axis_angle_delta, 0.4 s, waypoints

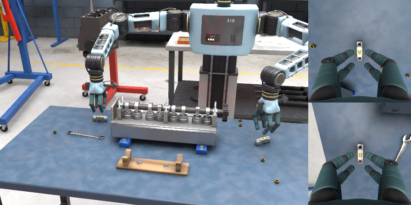R 427 -532 870, 0 0 -100, 100 8 0, 25, tips 18 -21 131, 19 20 131, -19 20 131, -19 -21 131. L 505 192 875, 0 -1 -100, 82 57 0, 25, tips 19 20 131, 19 -21 131, -19 -20 131, -19 20 131. Base. Camera 1728 -16 1516, -89 -18 -41, -19 98 -1

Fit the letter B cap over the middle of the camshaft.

right position: 0.0 0.0 0.0; gripper: 2.5; thumb: 0.0 0.0 0.0; index: 0.0 0.0 0.0; middle: 0.0 0.0 0.0; ring: 0.0 0.0 0.0
left position: 0.0 -0.1 -0.7; rotation: -0.25 -0.97 -0.02 0.2; gripper: 2.5; thumb: 0.0 0.0 0.0; index: 0.0 0.0 0.0; middle: 0.0 -0.1 0.0; ring: 0.0 0.0 0.0
base: 0.0 0.0 0.0
